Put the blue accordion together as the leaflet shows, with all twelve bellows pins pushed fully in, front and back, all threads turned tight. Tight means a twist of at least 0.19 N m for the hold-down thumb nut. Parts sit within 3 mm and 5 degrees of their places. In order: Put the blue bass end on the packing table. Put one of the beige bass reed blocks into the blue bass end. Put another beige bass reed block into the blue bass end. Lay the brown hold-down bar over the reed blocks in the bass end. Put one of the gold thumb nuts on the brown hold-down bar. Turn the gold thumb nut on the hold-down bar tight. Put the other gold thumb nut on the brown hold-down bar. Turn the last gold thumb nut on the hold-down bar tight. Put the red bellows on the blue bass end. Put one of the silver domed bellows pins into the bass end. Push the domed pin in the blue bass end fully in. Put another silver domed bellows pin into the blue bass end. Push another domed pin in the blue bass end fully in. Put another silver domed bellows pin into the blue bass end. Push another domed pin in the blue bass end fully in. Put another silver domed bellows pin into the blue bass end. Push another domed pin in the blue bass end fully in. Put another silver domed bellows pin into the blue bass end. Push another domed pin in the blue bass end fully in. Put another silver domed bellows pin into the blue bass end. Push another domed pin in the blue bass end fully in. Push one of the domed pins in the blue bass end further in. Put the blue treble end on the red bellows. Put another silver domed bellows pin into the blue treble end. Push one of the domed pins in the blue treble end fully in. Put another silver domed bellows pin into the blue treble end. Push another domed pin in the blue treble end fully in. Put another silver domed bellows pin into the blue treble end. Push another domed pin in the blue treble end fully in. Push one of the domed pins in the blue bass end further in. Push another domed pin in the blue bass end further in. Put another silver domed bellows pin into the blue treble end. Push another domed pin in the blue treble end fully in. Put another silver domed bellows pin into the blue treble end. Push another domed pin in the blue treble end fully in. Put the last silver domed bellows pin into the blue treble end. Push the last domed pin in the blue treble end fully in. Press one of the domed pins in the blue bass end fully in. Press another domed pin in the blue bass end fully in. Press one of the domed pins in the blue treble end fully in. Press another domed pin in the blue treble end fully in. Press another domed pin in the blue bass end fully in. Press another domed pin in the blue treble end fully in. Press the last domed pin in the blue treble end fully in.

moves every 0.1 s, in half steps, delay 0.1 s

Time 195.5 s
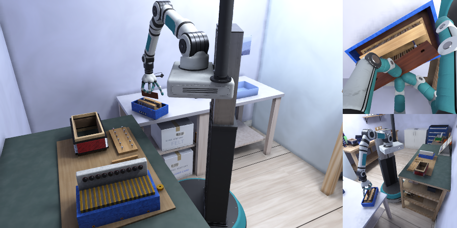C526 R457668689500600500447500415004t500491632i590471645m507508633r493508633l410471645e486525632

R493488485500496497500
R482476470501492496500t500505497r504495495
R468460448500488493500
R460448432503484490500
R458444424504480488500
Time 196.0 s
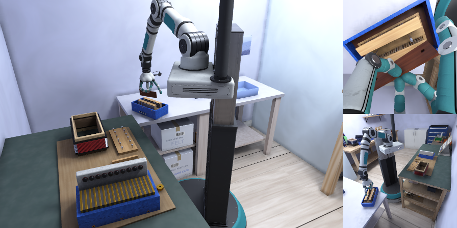C526 R452662681504600500453502412004t500491633i590471645m507508633r493508633l410471645e481518626

R464444420504480488500
R467444418504480488500
R470446415504478488500
R474448413506478487500
R477448412508478489500
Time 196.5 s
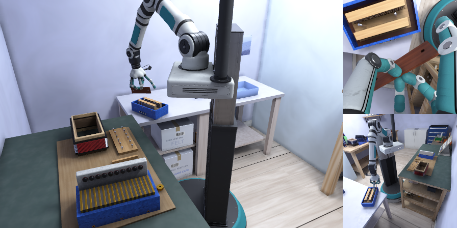C526 R443648660515599507472511405004t500491633i590471645m507508633r493508633l410471645e474503609

R480448410508476489500
R484450408511474488500
R487452407513472489500
R490452407513472489500
R491454405514470490500
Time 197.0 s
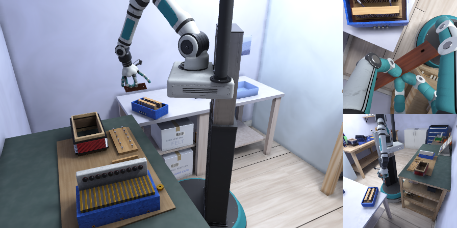C526 R437635636521595522497523403004t500491633i590471645m507508633r493508633l410471645e474491589

R494456405517468493500
R494458405519464494500m493495493
R494460408520462497500
R493464409520462499500
R490468410520460502500
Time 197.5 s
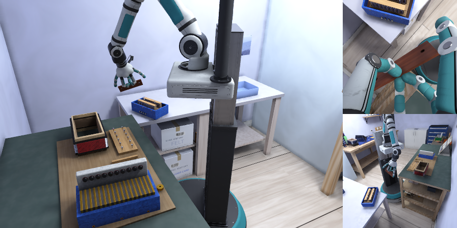C526 R435625614517589542525537411004t500491633i590471645m507508632r493508633l410471645e477483572

R488472410518458506500
R488476410517458507500
R485480411517458510500
R482482411515458510500
R482486408511458513500
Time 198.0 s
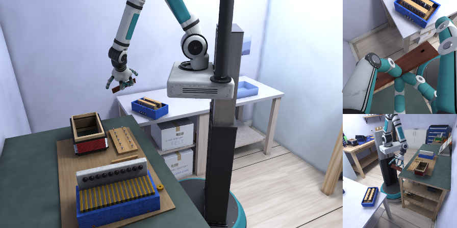C526 R429617588490579561555556438004t500491633i590471645m507508632r493508633l410471645e485478553

R483488407510458514500
R486492406507458515500
R487496405505460513500
R490500404501462513500
R492502401499462512500
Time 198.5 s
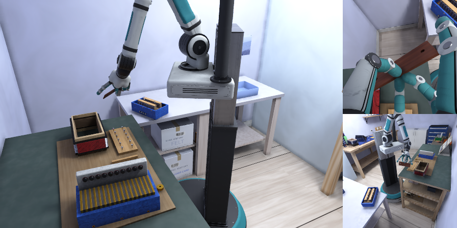C526 R424614564461571558566566464004t500491633i590471645m507508632r493508633l410471645e488477544

R498502403499462512500
R501504402497464510500
R505508403496466509500
R510510404494466508500
R514512404495466507500
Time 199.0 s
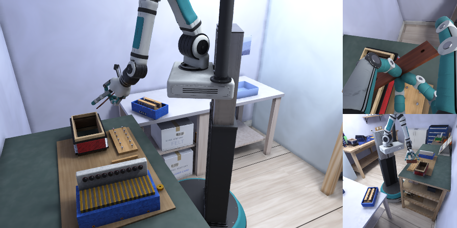C526 R422616534435566538567573487004t500491633i590471645m507508632r493508633l410471645e491480532

R517512407494468505500
R523514406494468505500
R527516406492468504500
R530520409493470503500
R534520411492470501500
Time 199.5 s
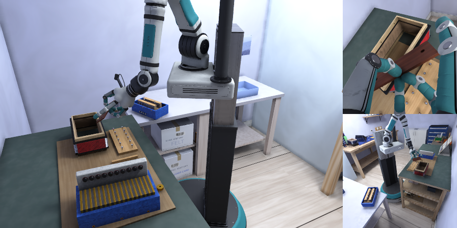C526 R427620507424563514564576503004t500491633i590471645m507508632r493508633l410471645e494483520

R541522414493470500500
R545522416493470500500
R548524419493472500500
R551526421492472497500
R556528425492472497500
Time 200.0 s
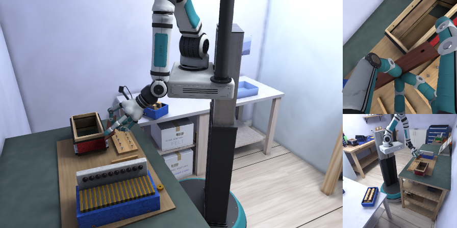C526 R437626485423563492562577515004t500491633i590471645m507508632r493508633l410471645e497487511

R555530429492474497500m497495496
R546534435495476497500
R531538443495480497500
R507542463497488498500
R488544479498494499500
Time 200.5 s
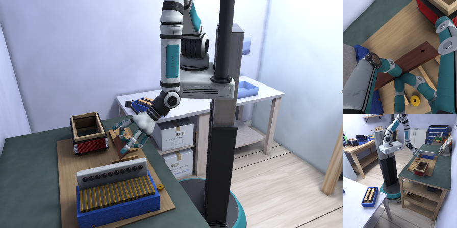C526 R450636465429564472559577525004t500491633i590471645m506508632r493508632l410471645e500497498

R486540492
R493534500
R499526502
R502518501
hold
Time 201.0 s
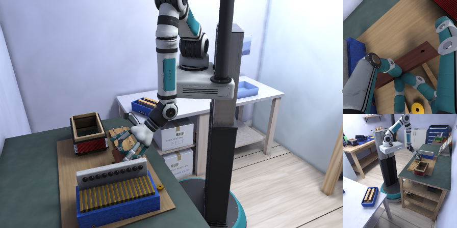C526 R447646463429564470559577525004t500491633i590471645m506508632r493508632l410471645e496505493

hold
hold
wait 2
R500498503
R501500506
hold
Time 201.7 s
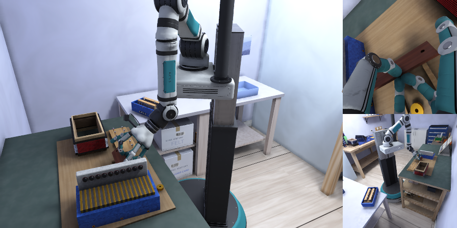C526 R448646463429564470559577525004t500491633i590471645m506508632r493508632l410471645e496505492

R499498504
hold
hold
R502504501
R500510500
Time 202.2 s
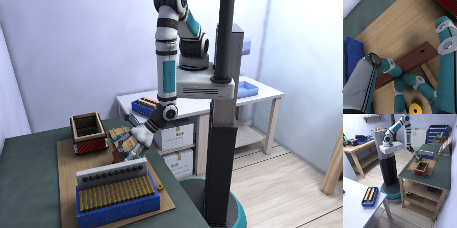C526 R447646463429564470559577525004t500491633i590471645m506508632r493508632l410471645e496505493

R498514499
R498514499
R500510500
R502506501
hold
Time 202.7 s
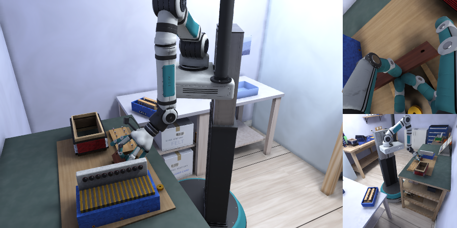C526 R447650463429564470559577525004t500491633i590471645m506508632r493508632l410471645e495509490

R500500503
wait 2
Rt500504497m498496497r503496496
Rt500501499m499499499r501499499
Rt500499500m500501500r500501500
hold
Rt500499500m501501500r499501500
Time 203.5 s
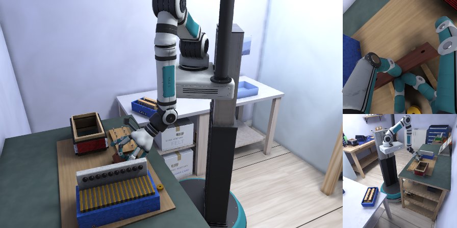C526 R447650463429564470559577525006t500490633i590471645m506509632r493509633l410471645e495509490

Rt500499500
Rt500497500m502502500r498502500
Rt500494500i508498496m503504500r497504500l492498496
Ri513496492r498504500l487496492
Ri516495490l486495491
Ri513496491r500501500l487496491
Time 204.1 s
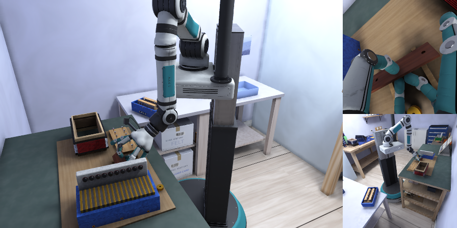C526 R447650463429564470559577525017t500484633i601467639m510513633r490513633l400467639e495509490

Ri511496491l489496491
Rl492497493
Ri505498496l495498495
hold
hold
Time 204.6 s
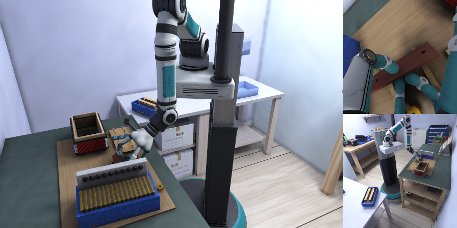C526 R447650463429564470559577525017t500483633i612463630m510514633r490514633l388463630e495509490

R503500502504500488500
R507500505509498477500l499500500
R510498507509498477500
R513496509508500481500
R515494506506500487500
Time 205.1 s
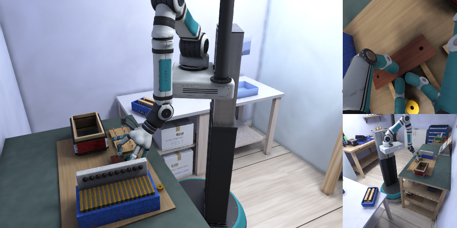C526 R449651464439575473569567529017t500483633i612463629m510514633r490514633l387463629e494504494

R513490506504500491500
R507480505507500483500
R499472504511500474500
R496472502512500472500
R497480500512500476500
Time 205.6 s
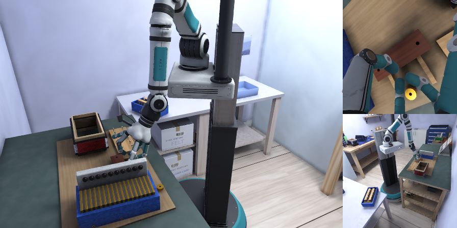C526 R451647465452585480578552534017t500483633i612463629m510514633r490514633l387463629e494496501

R498484499509500480500
R497488500508500481500
R496494502506500485500
R497498500504500488500
R496500499504500491500
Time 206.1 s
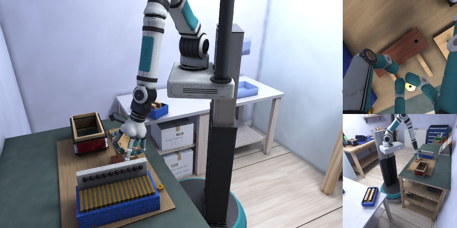C526 R451644464468594486586535537017t500483633i612463629m510514633r490514633l387463629e492492508

R494500501507500490500
R497500500505500489500
R497500500505500486500
R496498499505500486500
R496500499506500485500
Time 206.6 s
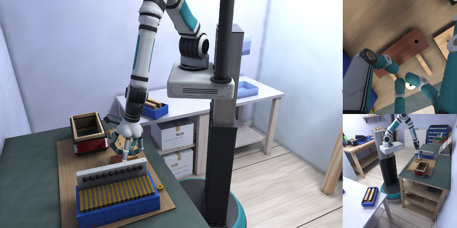C526 R449644464477597490589525538017t500483633i612463629m510514633r490514633l387463629e490493508

R496500499509500484500
R497500498507500483500
R493498495509500477500
R492498497511500474500
R494500498508498481500
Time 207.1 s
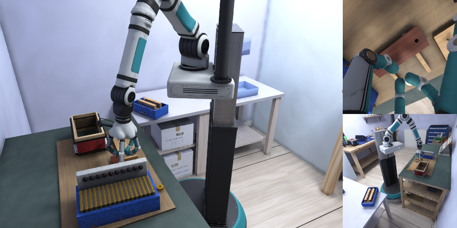C526 R448645463497600499592503539017t500483633i612463629m510514633r490514633l387463629e484497508

hold
hold
R503496502
hold
hold
